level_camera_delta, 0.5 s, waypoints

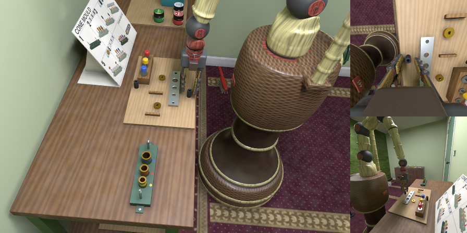R 97 770 798, 0 100 -1, -100 0 6, 35. Base. Camera 835, 4 77 64, 100 -5 0

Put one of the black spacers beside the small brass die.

R501516500501500500475 B500500500
